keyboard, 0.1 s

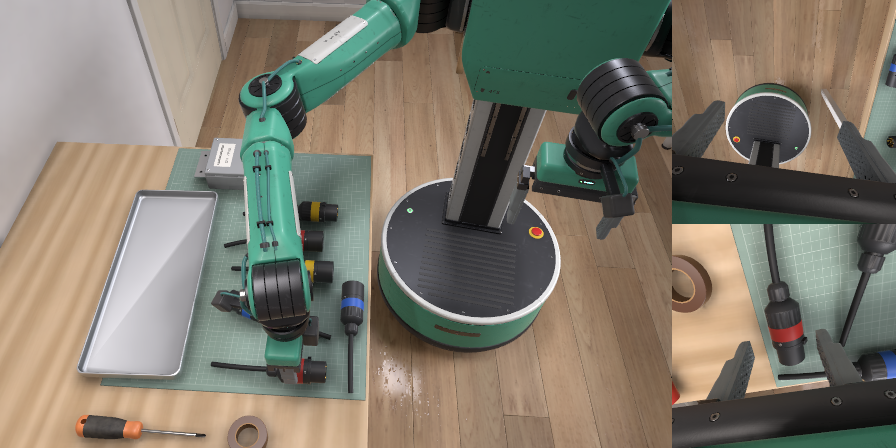R -68 809 355, 2 100 0, 7 -1 100, 60. L 306 587 456, 0 100 0, -97 0 22, 110. Camera 891, 0 79 61, 100 0 0

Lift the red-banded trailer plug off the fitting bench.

R> d2 f11 w1
